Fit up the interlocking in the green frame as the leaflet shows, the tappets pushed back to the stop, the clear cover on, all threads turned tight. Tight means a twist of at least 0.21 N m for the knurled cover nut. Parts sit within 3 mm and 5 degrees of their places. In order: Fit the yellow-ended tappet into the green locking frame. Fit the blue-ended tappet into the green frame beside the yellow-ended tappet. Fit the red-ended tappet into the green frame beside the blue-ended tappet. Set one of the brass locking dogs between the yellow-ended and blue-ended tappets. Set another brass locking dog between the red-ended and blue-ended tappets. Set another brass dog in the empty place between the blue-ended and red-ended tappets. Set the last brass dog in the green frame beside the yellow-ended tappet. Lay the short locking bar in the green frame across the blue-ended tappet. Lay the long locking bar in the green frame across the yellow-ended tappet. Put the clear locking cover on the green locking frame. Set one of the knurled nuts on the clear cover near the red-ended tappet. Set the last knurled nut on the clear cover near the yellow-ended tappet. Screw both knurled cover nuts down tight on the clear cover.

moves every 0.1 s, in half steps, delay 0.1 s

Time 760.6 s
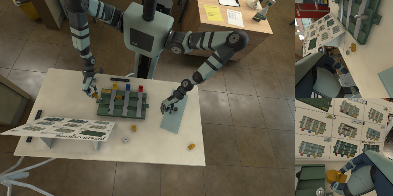C565 R448706342543583465441497420011t512522604i513553605m506538553r491536547e439602399 L555700317509577437599500514020t513483604i513439605m505463562r492466555e614608376

R631498515500458500500
R631502515500458500500
R629506514500462498500e559510473
R629516514500464498500e568520466
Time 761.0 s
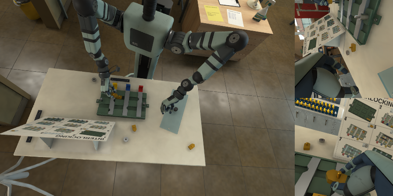C565 R479707345552584481470497405011t512522604i513553605m506538553r491536547e452602393 L555700317509577437599500514020t513483604i513439605m505463562r492466555e614608376

R625528514498468498500e550532463
R615534513498472500500e528542462
R597536511500478500500e507548465
R564534506500486500500e499544470
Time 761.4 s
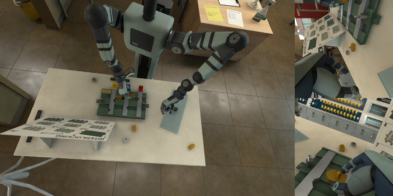C565 R502713347554584491489497401011t512522604i513553605m506538553r491536547e460607387 L555700317509577437599500514020t513483604i513439605m505463562r492466555e614608376

R532532505498494498500e491544473
R510518503e490528483
R502506504e495512493
R500498502500500500500
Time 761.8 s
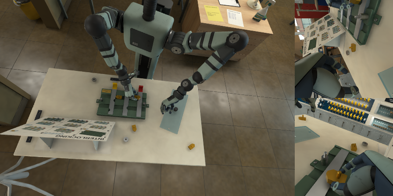C565 R508719348555583493493496400011t512522604i513553605m506538553r491536547e458616382 L555700317509577437599500514020t513483604i513439605m505463562r492466555e614608376

hold
R498498502
hold
R496500502t503513497
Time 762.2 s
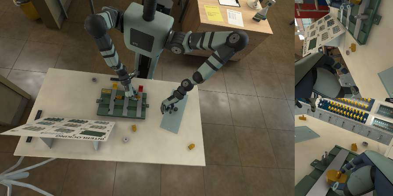C565 R508719348555583494494497400011t512522604i513553605m506538553r491536547e458616382 L555700317508577437599500514020t513483604i513439605m505463562r492466555e614608376

R490504501498502496500
R484510498497504494500
R486508499496504496500
R492502501
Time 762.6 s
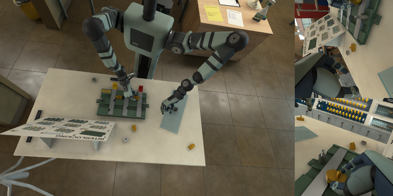C565 R506721347557582492492496400011t514522604i513553605m506538553r491536547e456618381 L555700317509577437599500514020t513483604i513439605m505463562r492466555e614608376

hold
hold
hold
R500500502498498500500t500514496
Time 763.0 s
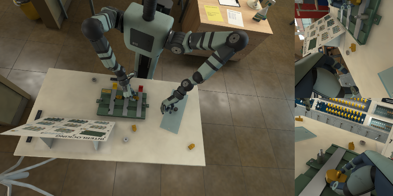C565 R506721347557582491491495401011t514522604i513553605m506538553r491536547e455619381 L555700317508577437599500514020t513483604i513439605m505463562r492466555e614608376

R498502504498496500500
R498502504496494502500
R498502504
R500504504
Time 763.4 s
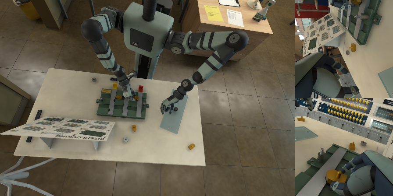C565 R506721347557582491494493400011t513522604i513553605m506538553r491536547e454620380 L555700317509577437599500514020t513483604i513439605m505463562r492466555e614608376

R500506504498498500500
R500508502
R500508502
R502508502
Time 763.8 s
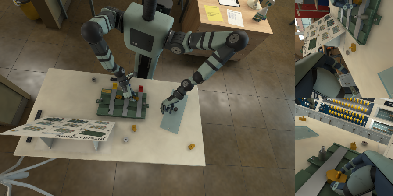C565 R506723347557582491495492400011t513522604i513554605m506538553r491536547e453623379 L555700317509577437599500514020t513483604i513439605m505463562r492466555e614608376

R500508504
R500498502
hold
Rt499512497
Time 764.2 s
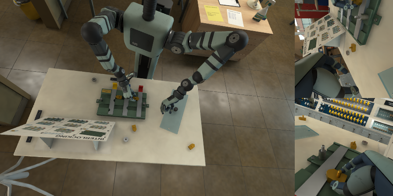C565 R506723347557582491495492400010t514523604i513554606m506538553r491536547e454623379 L555700317509577437599500514020t513483604i513439605m505463562r492466555e614608376

hold
hold
hold
R500498504t500511497i502487496 L478496494504498500500t500501500i500499500e468486475
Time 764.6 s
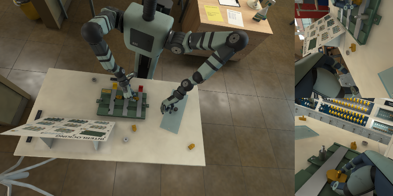C565 R506723347557582491495492400011t513523604i513554606m506538553r491536547e454623379 L555700317509577437599500514020t513483604i513439605m505463562r492466555e614608376

Rt500505499i501494499 L452496481508496503500i500498500e432472453
R498496502t501500500i500501500 L420498470516492504500e404470437
R498492502t501499500 L399498460522490506500t500501500e390476435
R496474504500500502500 L390502457525490508500
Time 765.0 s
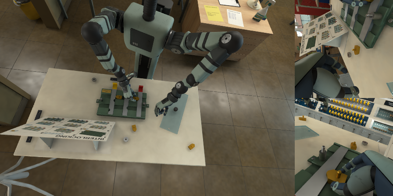C565 R506723347557582491495492400012t513522604i512556606m506538553r491536547e454623379 L543700313510582444598501518021t513484604i513437605m505463562r492466555e602604368

R486456503499498506500t500499500i500500499 L391512459525488508500
R456440496500492516500t500496500i500505500m500498503r500499503 L401538464521490508500
R425434491499484528500t500495500i500507500m500499503r500499504 L411562469517492508500
R405434487501482534500m500498506r500499504 L424570473514494505500
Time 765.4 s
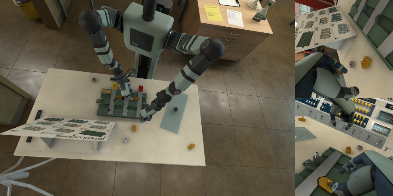C565 R497712346548588494502492400017t513519604i513559605m506537555r491535549e453608388 L519708304508592461597502526022t513484604i513437605m505463562r492466555e575607352

R399436488500482538500t499498500m500500505r500499505 L436564476510496505500
R396444492498478542500m500500505r500499504 L457552484506498503500
R394456496494476546500m500501504r500499503 L478538494502498502500
R391472502491474549500r500500502 L492518499
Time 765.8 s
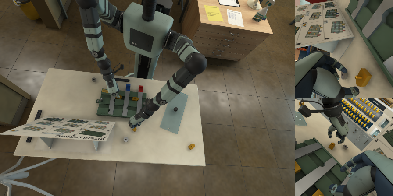C565 R478702344525597498516494402020t512517604i513562605m506536560r491534554e451597399 L509719300507594466596502528022t513484604i513437605m505463562r492466555e566616345

R389486507489472553500
R386496515485470553500 L500498500500500500500
R387500525483468553500 L502500502
R388502537481470550500
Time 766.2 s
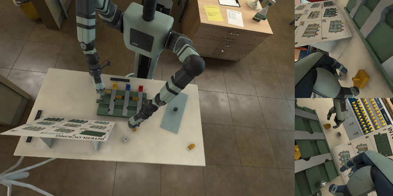C565 R453699346488599490538495408020t512516604i513562605m506537562r491534556e449592406 L509720300507594466596503528022t513484604i513437605m505463562r492466555e564618344

R389500548479470546500
R394502558478472542500
R399502565478474538500
R411502568481480530500
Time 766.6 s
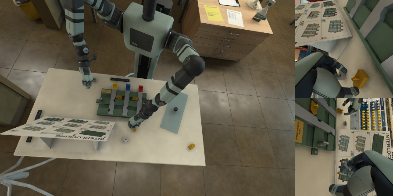C565 R430699356462588471557498418020t512516604i513562605m506537562r491534556e437592414 L509721300507594466596503528022t513484604i513437605m505463562r492466555e564618344

R427500565486484523500
R449500553490488517500
R466500537493492511500
R484500519495494506500
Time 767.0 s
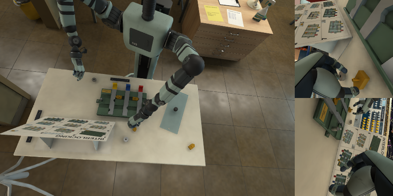C565 R415699368453578459566500425020t512516604i513562605m506537562r491534556e420597429 L508720300507594466596503528022t513484604i513437605m505463562r492466555e564618344

hold
R502498502500500502500
R502498502
hold
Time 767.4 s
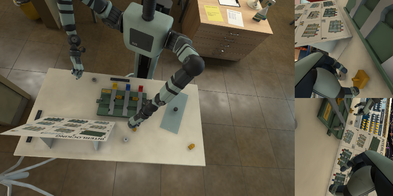C565 R414699369452577457567500426020t512516604i513562605m506537562r491534556e417598433 L508721300507594466596503528022t513484604i513437605m505463562r492466555e564618344

L502500502
L500512498
L500524496500502502500
L502530496
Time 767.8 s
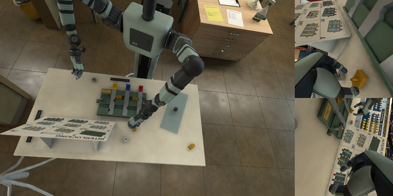C565 R414699369452577457567500426020t512516604i513562605m506537562r491534556e417598433 L508722300507594466596503528022t513484604i513437605m505463562r492466555e564619343

L504528496
L502516498
hold
hold
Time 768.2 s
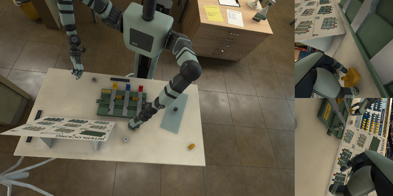C565 R414699369452577457567500426020t512516604i513562605m506537562r491534556e417598433 L508727299506594466596504528022t513484604i513437605m505463562r492466555e563624341

Lt500498500i500501500
Lt500495500i500504500
Lt500495500
Lt500495500i500504500
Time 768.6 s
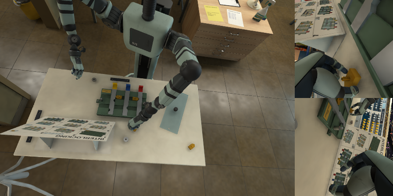C565 R414699369452577457567500426020t512516604i513562605m506537562r491534556e417598433 L508727299506594466596504528018t513482604i513439605m505463562r492466555e563624341

Lt500496500i500504500
Lt500496500i500504500
Lt500501500i500504500
Li500504500
Lt500497499i500502499
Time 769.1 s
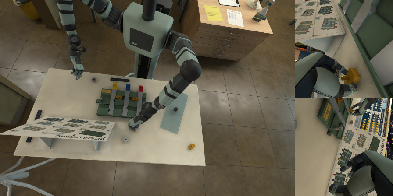C565 R414699369452577457567500426020t512516604i513562605m506537562r491534556e417598433 L508727299506594466596504528013t513479605i513444605m505463562r492466555e563624341

Lt501491498i501506498m500500499r500500499
Lt501486497i501510497m500500497r500500497
Lt501487497i501511497
L502498502m500500497
Li502512497m500500497r500500498
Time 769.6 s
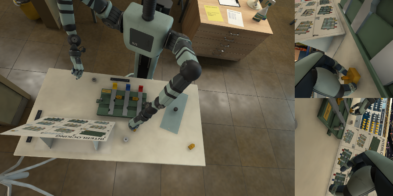C565 R414699369452577457567500426020t512516604i513562605m506537562r491534556e417598433 L508727299506594466596504528010t513476604i513445605m505463559r492466553e563624341

Lr500500498
Lm500500497r500500498
hold
Rt501501500 Lm500500498r500500498
Rt513507501i500507500m500499504r500500501 Lm500500498
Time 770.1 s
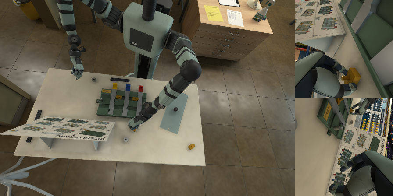C565 R414699369452577457567500426020t512516604i513562605m506537562r491534556e417598433 L508727299506594466596504528010t513477604i514445605m505463555r492466550e563624341

Rt533522495i500526497m498508525r500500515
Rt543539482i505546486m497543543r498519539 Lm500499498r500499498
Rt532551467i506548477m498581527r495562540
Rt504553462i507531482m500581501r494585512
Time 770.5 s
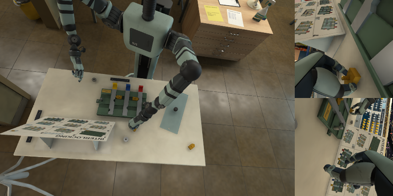C565 R414699369452577457567500426022t551542596i514596599m502556600r491539584e417598433 L508727299506594466596504528010t513477604i514445605m505462553r492465548e564624341

Rt490537472i506513490r496569489
Rt491516488i504506495r499527488 Lr499499499
Rt495501500i500494506m500501499r500505497
Rt497488508i493470520m499465515r501483510
